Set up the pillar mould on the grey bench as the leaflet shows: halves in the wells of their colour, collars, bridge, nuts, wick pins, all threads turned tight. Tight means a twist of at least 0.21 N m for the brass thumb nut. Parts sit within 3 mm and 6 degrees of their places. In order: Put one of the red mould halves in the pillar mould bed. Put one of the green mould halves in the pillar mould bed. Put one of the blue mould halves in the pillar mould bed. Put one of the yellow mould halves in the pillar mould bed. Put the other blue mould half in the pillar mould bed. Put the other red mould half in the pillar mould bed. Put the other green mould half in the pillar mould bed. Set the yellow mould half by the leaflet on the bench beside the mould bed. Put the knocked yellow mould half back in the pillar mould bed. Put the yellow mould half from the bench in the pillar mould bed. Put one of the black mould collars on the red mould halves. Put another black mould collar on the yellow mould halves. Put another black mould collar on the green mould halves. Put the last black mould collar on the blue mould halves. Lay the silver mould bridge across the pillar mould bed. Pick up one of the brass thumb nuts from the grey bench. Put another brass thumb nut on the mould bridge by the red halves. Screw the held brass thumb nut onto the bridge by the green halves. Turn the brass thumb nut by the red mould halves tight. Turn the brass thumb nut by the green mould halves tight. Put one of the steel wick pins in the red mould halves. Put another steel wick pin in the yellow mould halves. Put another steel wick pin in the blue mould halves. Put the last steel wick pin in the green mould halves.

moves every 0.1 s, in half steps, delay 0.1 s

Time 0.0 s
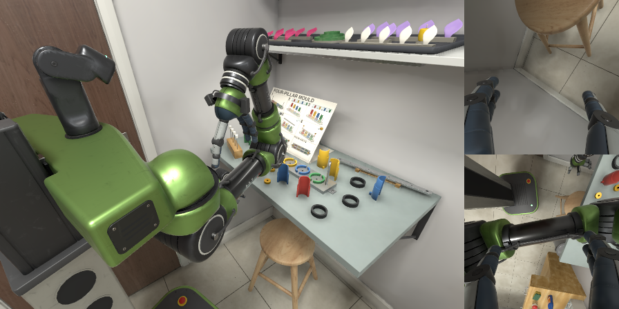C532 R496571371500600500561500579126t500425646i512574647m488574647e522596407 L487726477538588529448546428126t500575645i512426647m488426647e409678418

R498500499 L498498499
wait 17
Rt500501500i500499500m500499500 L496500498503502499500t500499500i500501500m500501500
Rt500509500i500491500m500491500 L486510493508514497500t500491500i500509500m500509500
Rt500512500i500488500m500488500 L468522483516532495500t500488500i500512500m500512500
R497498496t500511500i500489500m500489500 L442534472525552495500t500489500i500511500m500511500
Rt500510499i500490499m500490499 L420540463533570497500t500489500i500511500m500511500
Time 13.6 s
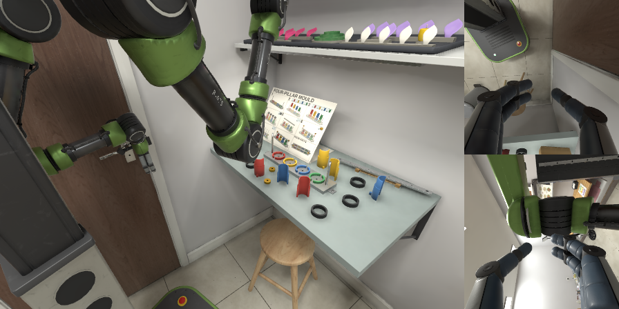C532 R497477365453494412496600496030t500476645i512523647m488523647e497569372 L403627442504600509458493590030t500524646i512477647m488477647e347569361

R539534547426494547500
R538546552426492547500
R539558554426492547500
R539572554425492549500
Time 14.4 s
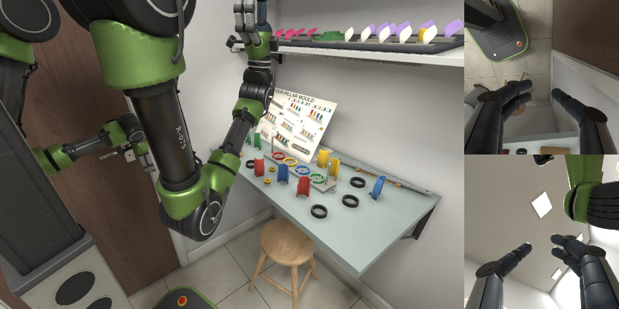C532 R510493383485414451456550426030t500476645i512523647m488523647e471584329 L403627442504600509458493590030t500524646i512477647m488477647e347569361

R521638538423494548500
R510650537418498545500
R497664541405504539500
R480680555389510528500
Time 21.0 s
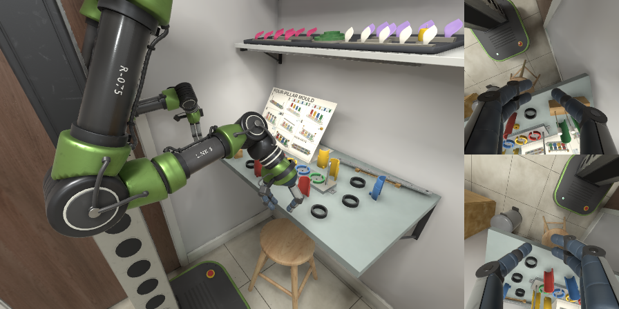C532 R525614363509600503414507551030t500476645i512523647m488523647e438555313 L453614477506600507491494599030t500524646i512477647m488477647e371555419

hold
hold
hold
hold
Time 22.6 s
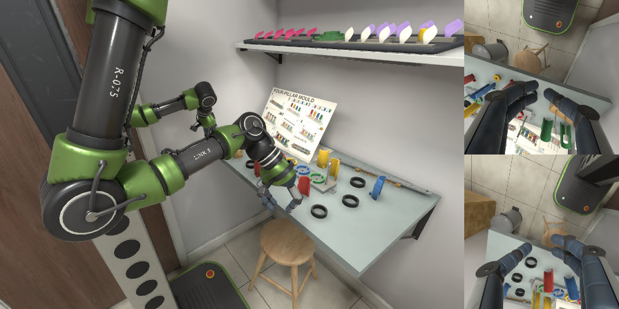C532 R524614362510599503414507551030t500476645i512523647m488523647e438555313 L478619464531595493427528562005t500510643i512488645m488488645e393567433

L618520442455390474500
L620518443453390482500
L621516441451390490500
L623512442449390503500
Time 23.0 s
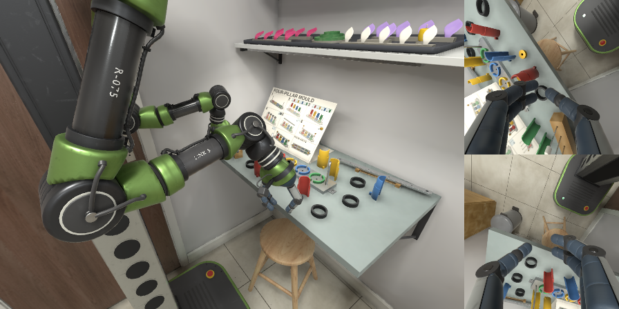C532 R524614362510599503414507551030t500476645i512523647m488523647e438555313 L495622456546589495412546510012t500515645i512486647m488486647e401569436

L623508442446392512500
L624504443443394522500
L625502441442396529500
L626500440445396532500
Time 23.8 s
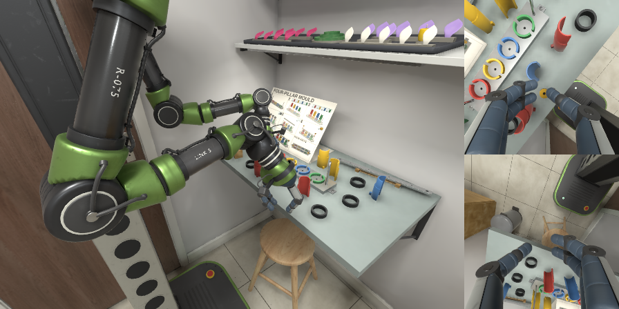C532 R525614362510599503414507551030t500476645i512523647m488523647e438555313 L537624436529596497472505404013t500516646i512485647m488485647e442568443

L595508421502400505500
L571510433512420499500
L550508447514440494500
L528506467511462492500
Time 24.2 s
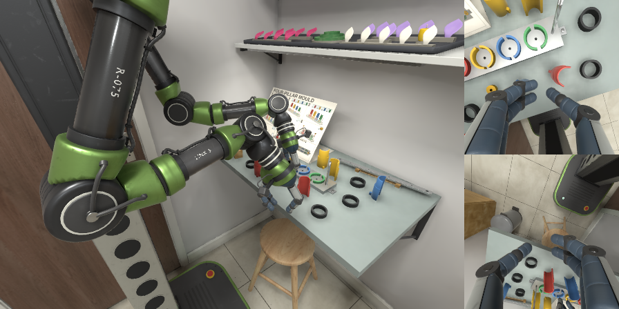C532 R525614362510599503414507551030t500476645i512523647m488523647e438555313 L551626426522597509519505402013t500516646i512485647m488485647e449566440

hold
hold
L500498500
hold
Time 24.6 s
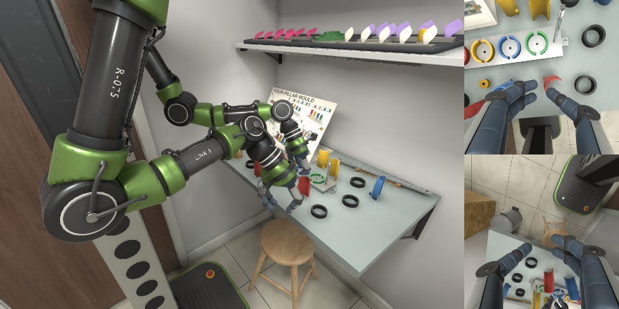C532 R525614362510599503414507551030t500476645i512523647m488523647e438556313 L555627422523596517535508407013t500516646i512485647m488485647e450565437

hold
hold
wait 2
L495498502
hold
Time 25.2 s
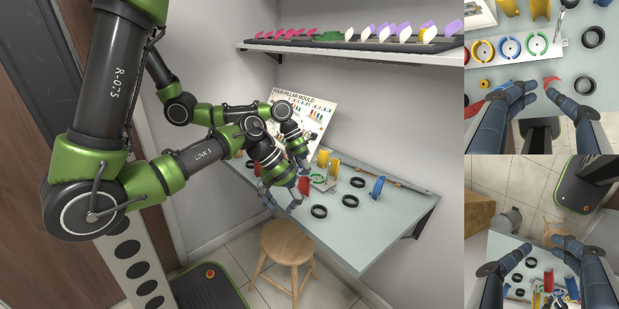C532 R525614362510599503414507551030t500476645i512523647m488523647e438556313 L555627422523596517535508407013t500516646i512485647m488485647e450565437

hold
L497498501
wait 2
L503518495
L507536490
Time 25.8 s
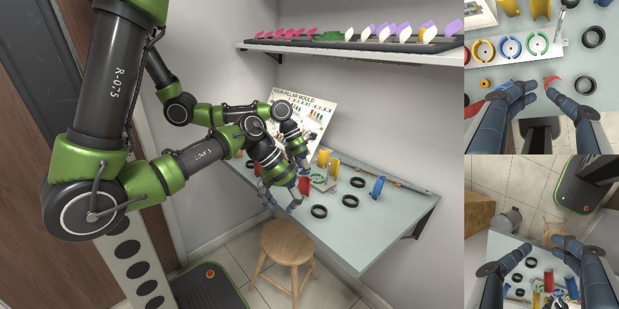C532 R525614362510599503414507551030t500476645i512523647m488523647e438555313 L555627422523596517535508407013t500516646i512485647m488485647e450565437

L507550490
L505552496
L500538500
hold
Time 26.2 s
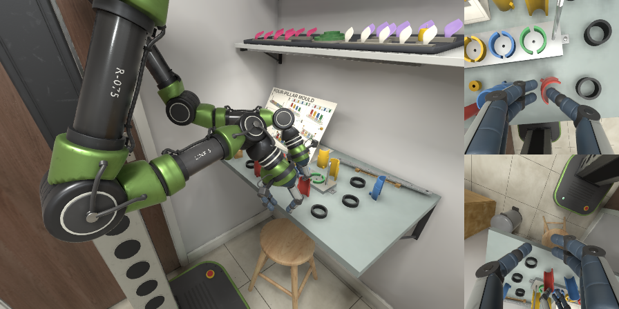C532 R525614362510599503414507551030t500476645i512523647m488523647e438556313 L556635421523596517535509407013t500516646i512485647m488485647e453564437

hold
Lt500496500i500504500m500504500
Lt500495500i500505500m500505500
Lt500495500i500505500m500505500
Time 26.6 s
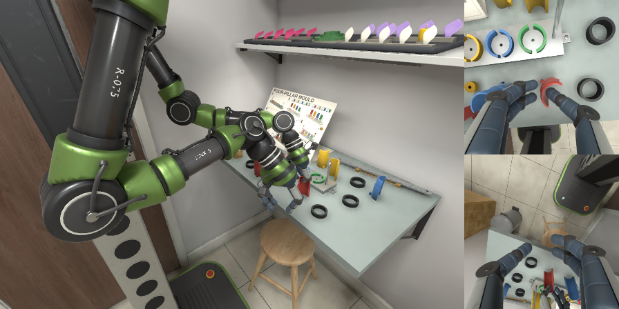C532 R525614362510599503414507551030t500476645i512523647m488523647e438555313 L556636421523596517535508407011t500514646i512487647m488487647e453564437

Lt500495500i500506500m500506500
Lt500495500i500506500m500506500
Lt500495500i500506500m500506500
L498496499t500496499i500503499m500503499
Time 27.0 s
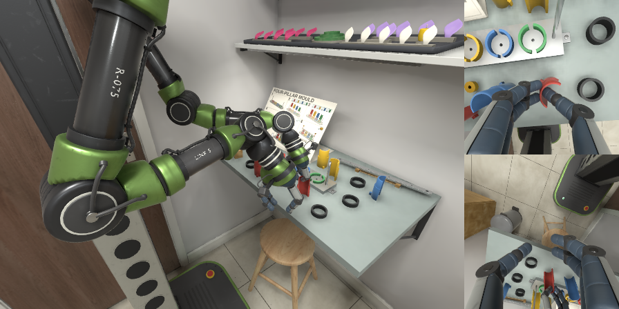C532 R525614362510599503414507551030t500476645i512523647m488523647e438556313 L556636421523596517535508407000t500509646i512493647m488493647e453564437

L498484499t500492496i500505497m500505497
L498472499t500488493i500509495m500508495
L497464501t500488493m500509495
L497464501t500488494i500511495m500510496
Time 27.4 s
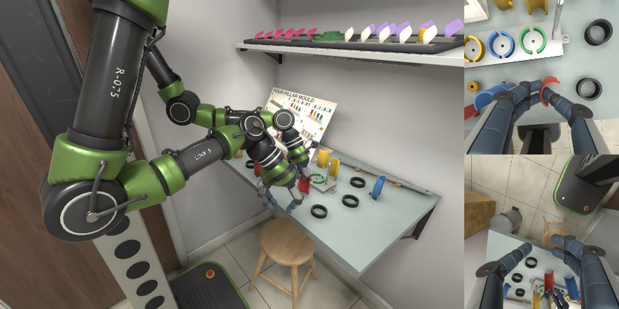C532 R525614362510599503414507551030t500476645i512523647m488523647e438556313 L556633421523596517535508407000t500506645i512494646m488494646e452564437

L496474500
Lt500489495
hold
hold
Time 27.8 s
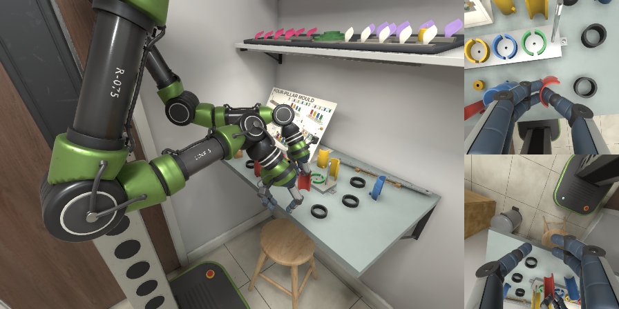C532 R525614362510599503414507551030t500476645i512523647m488523647e438556313 L556630421523596517535508407000t500507645i512494646m488494646e452565437

hold
L497482514492506498500
L497466532485514494500
L498460569478526491500
L498464603476538485500
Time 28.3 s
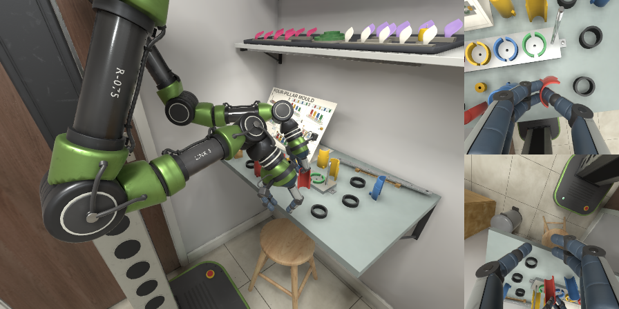C532 R525614362510599503414507551030t500476645i512523647m488523647e438555313 L556626424526596510529502404000t500507645i512494646m488494646e450565439

L498472634485550485500
L497478649495556488500
L493482656505562494500
L486486657512564499500
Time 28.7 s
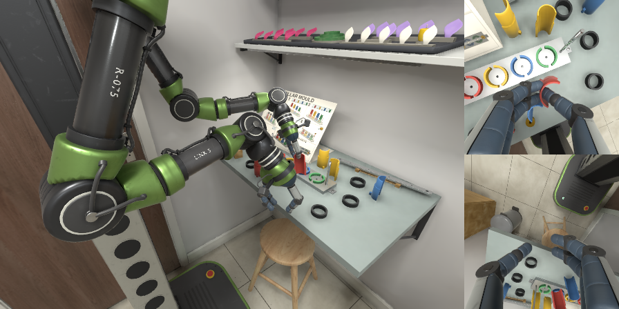C532 R525614362510599503414507551030t500476645i512523647m488523647e438555313 L556622447533594496501495400000t500507645i512494646m488495646e453564448

L478488658514566503500
L474490658518566505500
L470494656518564505500
L470500649518562505500
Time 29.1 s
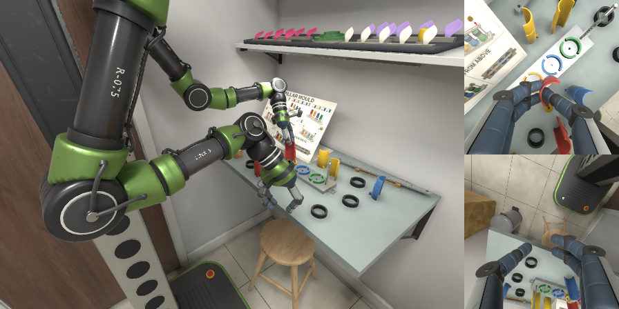C532 R525614362510599503414507551030t500476645i512523647m488523647e438555313 L553621468531595493469503405000t500507645i512494646m488495646e460559456

L472510627514554503500
L476522602512544502500
L483530568508528502500
L490534537506516501500
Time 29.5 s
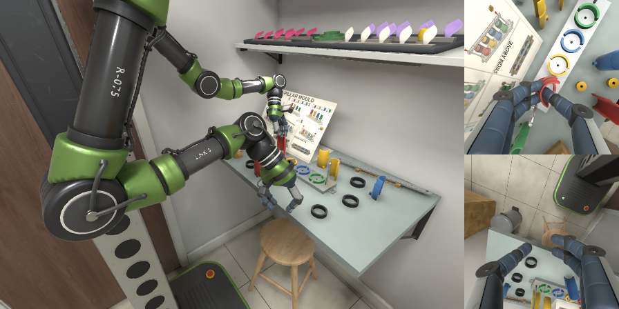C532 R525614362510599503414507551030t500476645i512523647m488523647e438555313 L549624490528596491442509419000t500507645i512494646m488495646e470550468

L494524515
hold
hold
hold
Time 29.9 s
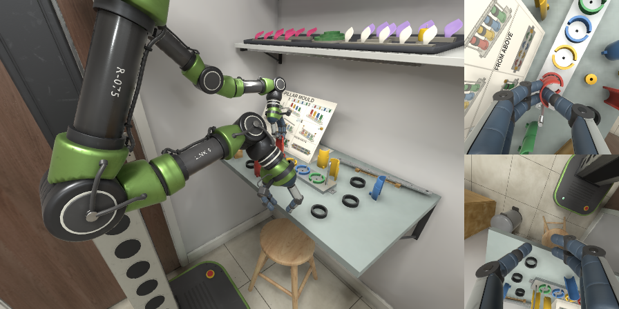C532 R525614362510599503414507551030t500476645i512523647m488523647e438555313 L549627492527596491440510421000t500507645i512494646m488495646e471549470

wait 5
L497498496
hold
hold
hold
L498500499
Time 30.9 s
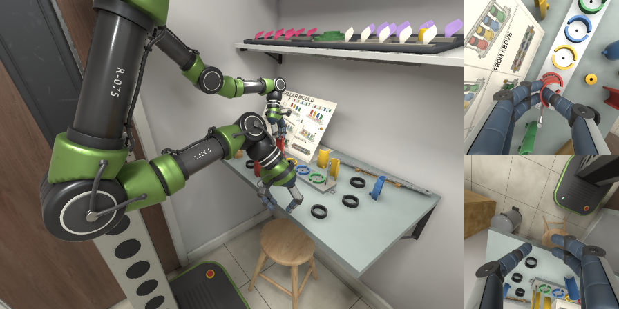C532 R525614362510599503414507551030t500476645i512523647m488523647e438555313 L549627491527596491440510421000t500507645i512494646m488495646e471549470

L497502501
L499506502501500503500
L499508502
L500508500
L498506499
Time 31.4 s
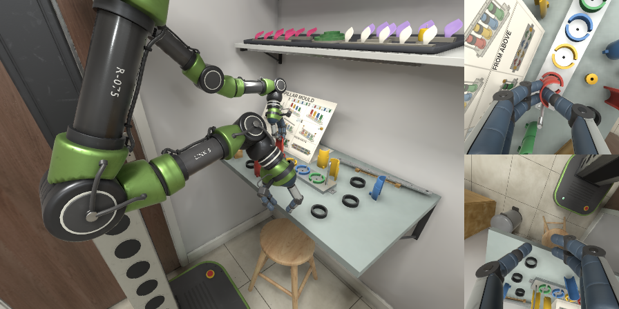C532 R525614362510599503414507551030t500476645i512523647m488523647e438555313 L549629492526596492440509421000t500507645i512494646m488495646e473547470

L498506499
L498506499
L498508499
L497510501
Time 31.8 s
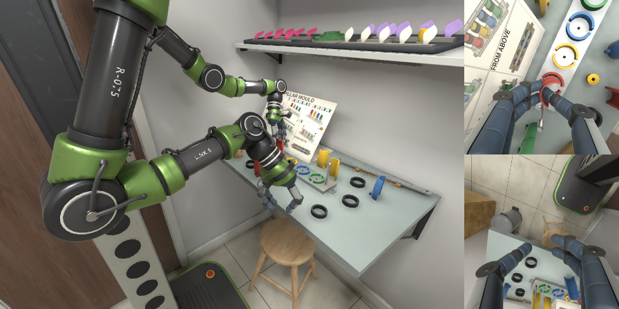C532 R525614362510599503414507551030t500476645i512523647m488523647e438555313 L549630492526596492440510421000t500507645i512494646m488495646e473547471

L498498499
hold
hold
hold
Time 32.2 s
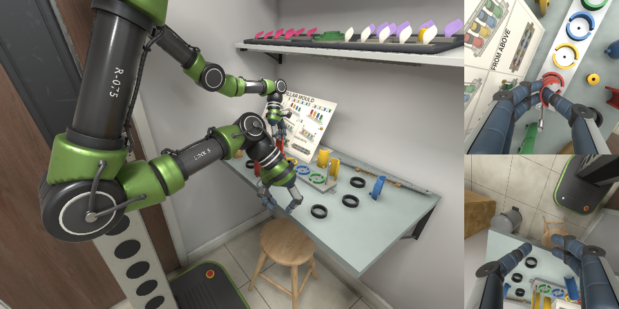C532 R525614362510599503414507551030t500476645i512523647m488523647e438555313 L549630492526596492440510421000t500507645i512494646m488495646e473547471

hold
hold
L494498499
L496496500
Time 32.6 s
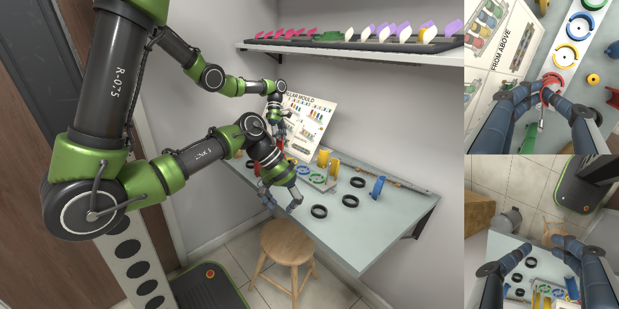C532 R525614362510599503414507551030t500476645i512523647m488523647e438555313 L549630492526596492440509421000t500507645i512494646m488495646e473547470

L496492498
L498492495501500498500
L497494492
hold
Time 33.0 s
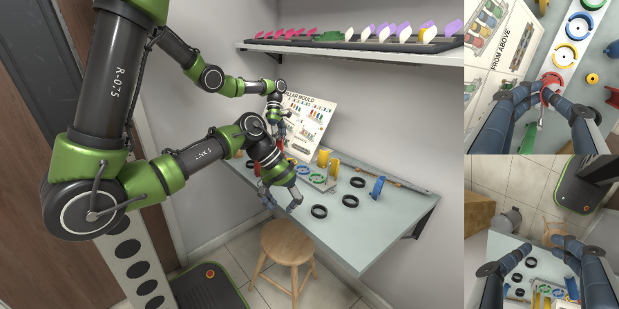C532 R525614362510599503414507551030t500476645i512523647m488523647e438555313 L549629491526596492440510421000t500507645i512494646m488495646e472548470

L496502495501500498500
L496504498
L498506499
L498506499
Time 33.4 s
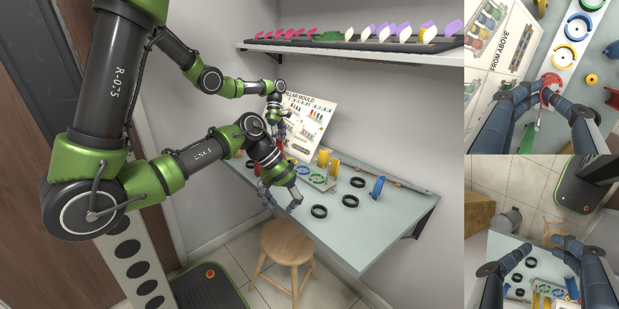C532 R525614362510599503414507551030t500476645i512523647m488523647e438555313 L548629491527596492440511421000t500507645i512494646m488495646e471549469

L498508499
L498508499
L498510499
L499510502
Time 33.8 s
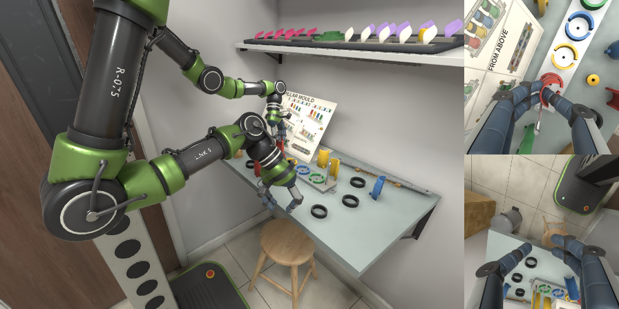C532 R525614362510599503414507551030t500476645i512523647m488523647e438555313 L548631491527596492440511421000t500507645i512494646m488495646e472548469

L499510502
hold
hold
hold
